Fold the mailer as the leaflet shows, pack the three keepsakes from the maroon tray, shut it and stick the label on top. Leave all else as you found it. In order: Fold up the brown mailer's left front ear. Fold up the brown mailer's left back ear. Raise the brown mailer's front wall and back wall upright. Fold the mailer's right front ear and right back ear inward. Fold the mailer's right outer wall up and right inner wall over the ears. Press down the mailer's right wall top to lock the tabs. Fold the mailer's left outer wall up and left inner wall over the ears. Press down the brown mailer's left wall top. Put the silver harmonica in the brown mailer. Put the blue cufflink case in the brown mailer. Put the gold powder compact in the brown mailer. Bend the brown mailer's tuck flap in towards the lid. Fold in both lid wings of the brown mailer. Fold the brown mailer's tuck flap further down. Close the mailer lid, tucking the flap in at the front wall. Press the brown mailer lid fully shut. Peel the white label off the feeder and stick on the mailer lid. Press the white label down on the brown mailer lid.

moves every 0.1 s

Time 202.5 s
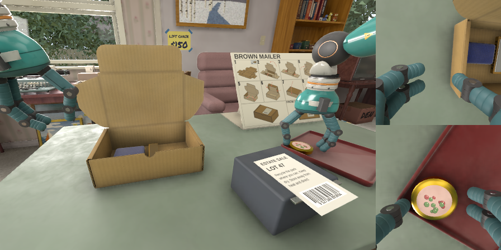C523 R576554345499600500596501472068t500457645i512542647m488542647e614470285 L432528319512597521596483523032t500525645i512476646m488476647e379465248

R506508498
R505508498t500505500i500495500m500495500
R504507499
Rt500506501i500495500m500495500
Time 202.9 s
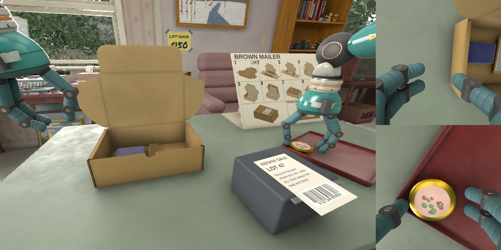C523 R577554345497600501596503472066t500455645i512539647m488539647e615470284 L432528319512597521596483523032t500525645i512476646m488476647e380465248

Ri500495500m500495500
Ri500495500m500495500
Rt500501500i500495500m500495500
Ri500495500m500495500
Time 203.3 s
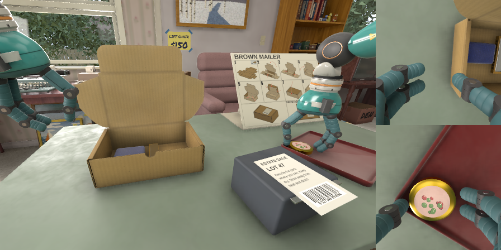C523 R577554345497600501596503472062t500455645i512533647m488533647e615470284 L432528319512597521596483523032t500525645i512476646m488476647e379465248

Rt500501500i500495500m500495500
Ri500495500m500495500
Rt500501501i500495500m500495500
Ri500495500m500494500
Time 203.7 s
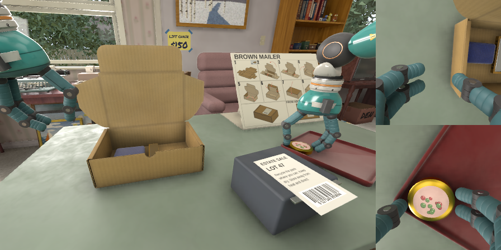C523 R577554345497600501596503472058t500454645i512528647m488528647e615470284 L432528319512597521596483523032t500525645i512476646m488476647e379465248

Ri500495500m500494500
Ri500495500m500494500
Ri500495500m500494500
Ri500495500m500494500
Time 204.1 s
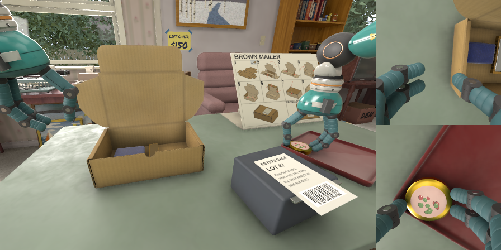C523 R578554345497600501596503472051t500453645i512522647m488521647e615470284 L432528319512597521596483523032t500525645i512476646m488476647e379465248

Ri500495500m500494500
Ri500498500m500500499
Rt500508500i500496498m500496498
R501502499
R502494499i500497499m500496499
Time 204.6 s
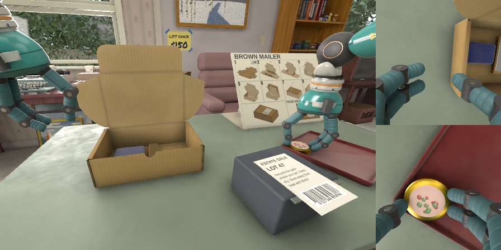C523 R578554344498600500596502472046t500455645i512518646m488517646e615470284 L432528319512597521596483523032t500525645i512476646m488476647e379464248

R502485500
R500477501t500505500i500496500m500496500
R499475500t500505499i500495499m500495499
R499475500t500503500i500499501m500499501
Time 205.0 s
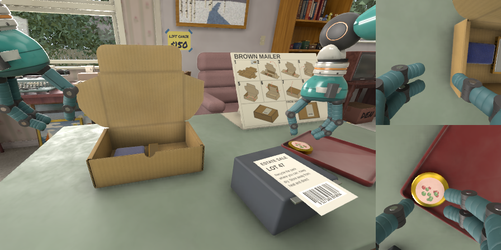C523 R578544344500600500596500472034t500463645i512514645m488513645e616466283 L432527319512597521596483523032t500525645i512476646m488476647e379464248

R500485500t500505500i500497501m500498501
R500496500t500505501m500498501
Ri500496500m500496500
R500500500t500504500i500495500m500495500 L500500500
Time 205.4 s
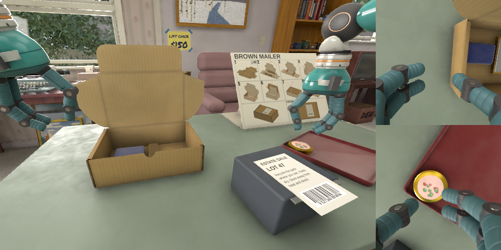C523 R578542344500600500596500472026t500468646i512512646m488510646e616464282 L432527319512597521596483523032t500525645i512476646m488476647e379464247

Rt500505500i500495500m500495500
Rt500505500i500495500m500495500
Rt500505500i500495500m500496500
Rt500505500
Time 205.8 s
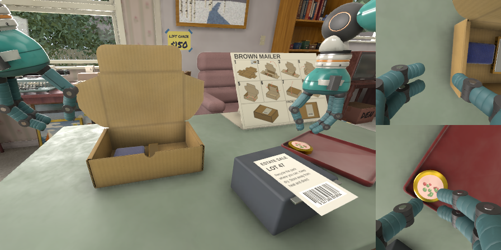C523 R578542344500600500596500472015t500474645i512506647m488505647e616464282 L432527319512597521596483523032t500525645i512476646m488476647e379464247

Rt500505500
Rt500505500
Rt500505500
Rt500505500
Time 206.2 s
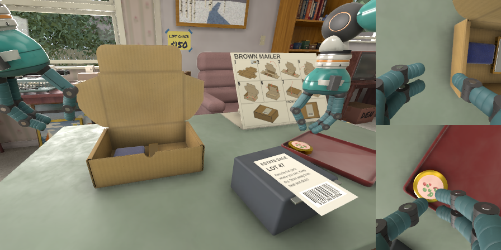C523 R578542344500600500596500472007t500480645i512504647m488504647e616464282 L432527319512597521596483523032t500525645i512476646m488476647e379464247

Rt500505500
Rt500505500
Rt500504500i500505500m500505500
R500501500t500494500i500516500m500516500
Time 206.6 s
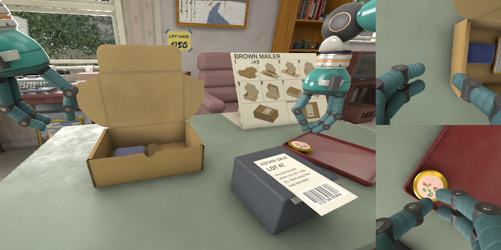C523 R578542344500600500596500472003t500485645i512505647m488505647e616464282 L432527319512597521596483523032t500525645i512476646m488476647e379464247

R500503500t500492500
R500504500500499500500t500495500i500510500m500510500
R500504500t500498500
R500505501500499500500t500493500i500509500m500509500
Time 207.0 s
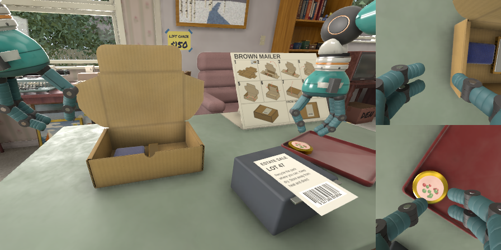C523 R578543344500600500596500473024t500478646i512519647m488519647e616465283 L432527319512597521596483523032t500525645i512476646m488476647e379464247

R500505501500499500500t500494500i500506500m500506500
R500504500500499500500t500492500i500509500m500509500
R500504500500499500500t500497500i500503500m500503500
R500505500500499500500t500492500i500509500m500509500
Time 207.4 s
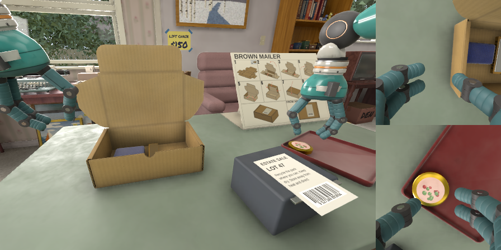C523 R578545344500600500597500474040t500470646i512528647m488528647e616466283 L432527319512597521596483523032t500525645i512476646m488476647e379464247

R501505500500499500500t500498500i500502500m500502500
R501504500500499500500t500492500i500509500m500509500
R500504500t500499500i500502500m500502500
R500505501500499500500t500491500i500509500m500509500
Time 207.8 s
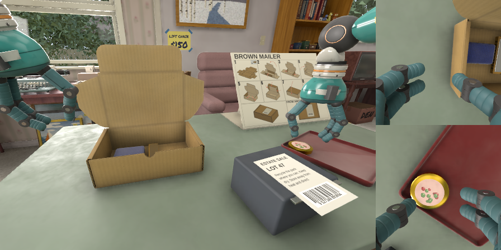C523 R578547345500600500597500476053t500464646i512534647m488534647e616467283 L432527319512597521596483523032t500525645i512476646m488476647e379464247

R500505501t500499500i500502500m500502500
R499505500501499500500t500491500i500509500m500509500
R499505500
R500507500500499500500
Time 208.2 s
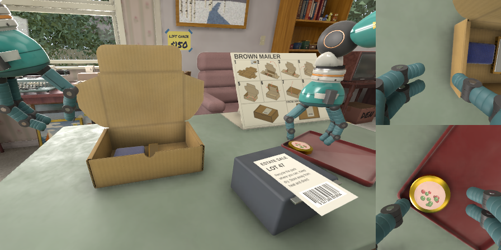C523 R578549345500600500597500477069t500456646i512542647m488542647e615468284 L432527319512597521596483523032t500525645i512476646m488476647e379464247

R500510500t500498500
R500511500
R501510500
R502507499
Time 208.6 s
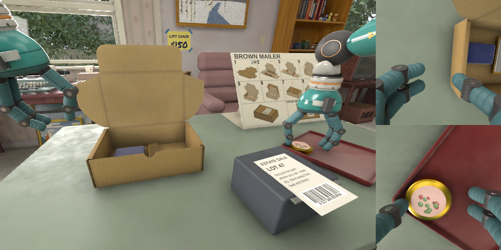C523 R578554345500600500597500477072t500455646i512544647m488544647e615470284 L432527319512597521596483523032t500525645i512476646m488476647e379464247

R504505499
R507504498
R509505497t500501500
R510505497
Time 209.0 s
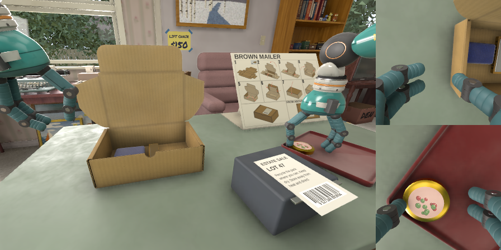C523 R580554344499600501597502477075t500452645i512544647m488544647e616470283 L432528319512597521596483523032t500525645i512476646m488476647e379464248

R510506497t500503500
Rt500505500
hold
Rt500506501
Rt500506501
Rt500504501i500499500m500499500
R502504499t500505501i500497500m500497500
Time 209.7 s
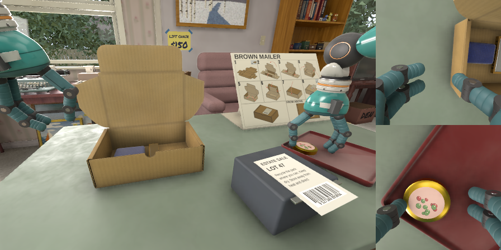C523 R582555344498600501597502477074t500453645i512544647m488544647e617470282 L432528319512597521596483523032t500525645i512476646m488476647e379465248

R500503499t500507500i500495500m500495500
R497502500
R495501501
R494502501
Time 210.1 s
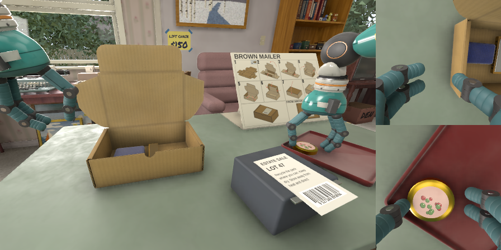C523 R580554344499600501597501477064t500458645i512539647m488539647e616470283 L432527319512597521596483523032t500525645i512476646m488476647e379464248

R494503501t500501501i500501500m500501500
R495503501i500501500
R497504501
hold
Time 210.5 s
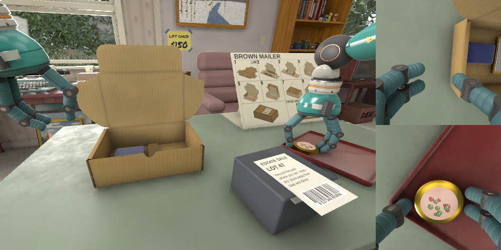C523 R578556345500600500597500477064t500459646i512540647m488540647e615471284 L432527319512597521596483523032t500525645i512476646m488476647e379464247

R499502500
Rt500502500i500498500m500498500
Rt500505500i500495500m500495500
hold
Rt500505500i500495500m500495500
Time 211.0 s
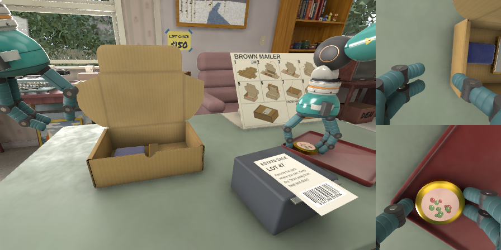C523 R578556345499600500597501477058t500462646i512537647m488536647e614471285 L432527319512597521596483523032t500525645i512476646m488476647e379464247

Rt500505500i500495500m500495500
Rt500505500i500495500m500495500
Rt500501500i500499500m500499500
Rt500506498i500497499m500497499
Rt500512497i500492498m500492498
Rt500518496i500488498m500488498
Rt500516497m500488498
Rt500516497i500487498m500487498
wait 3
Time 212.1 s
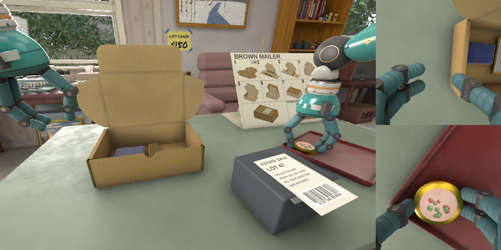C523 R578556345500600500597500477051t500465645i512533646m488533647e614472285 L432527319512597521596483523032t500525645i512476646m488476647e379464247

R500498500
R500494500
R500487500
R500482500
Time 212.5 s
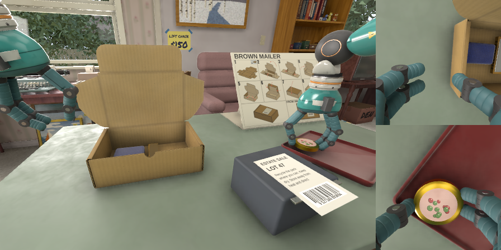C523 R578552345500600500597500477051t500465645i512533646m488533647e615470284 L432527319512597521596483523032t500525645i512476646m488476647e379464247

R500479501
R500477501
R500478500
R500480500
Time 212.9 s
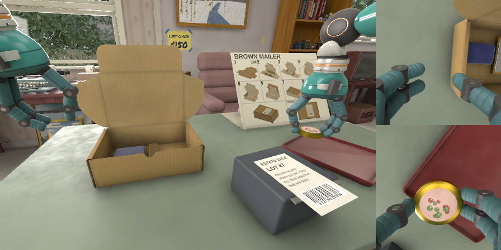C523 R578543345500600500597500477051t500465645i512533646m488533647e616466283 L432527319512597521596483523032t500525645i512476646m488476647e379464247

R500486500
hold
hold
R487492500500505500500 L510503504500501501500
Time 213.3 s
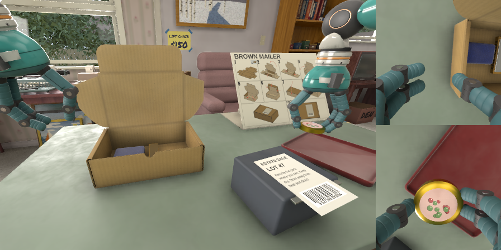C523 R577540345500600500597500476051t500465645i512533646m488533647e616465282 L433528319512597521596483523032t500525645i512476646m488476647e379464247

R473484499500511500500 L519505508499501503500m500501500
R462483498500515499500 L523510509498500505500t500496499i500503499m500503499
R455485497500519499500e483498516 L524515509498500507500t500497500i500503500m500503500
R446488497500524500500e477500520 L523519508499500507500t500498500i500502500m500502500
